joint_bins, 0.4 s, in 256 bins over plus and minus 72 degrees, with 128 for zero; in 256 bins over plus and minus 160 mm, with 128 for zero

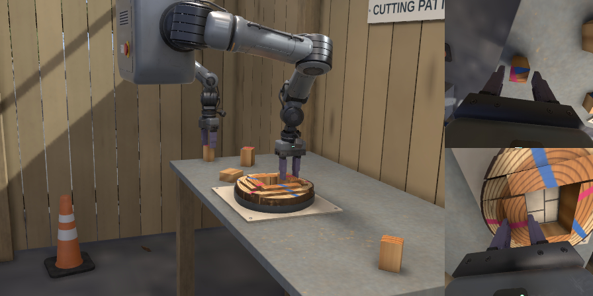R joints 80 11 -113 85 -64 -7 75, 450 -40 83, 0 1 -100, -100 4 0, 37. L joints 86 76 -124 87 -52 1 -65, 372 557 78, 0 0 -100, 23 -97 0, 58. Torso joints 572. Base. Camera -337 -1415 520, 36 91 -21, 93 -36 1

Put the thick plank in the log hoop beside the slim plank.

127 128 128 127 129 128 128 78 128 128 128 128 128 128 128 156 128 128 128 128
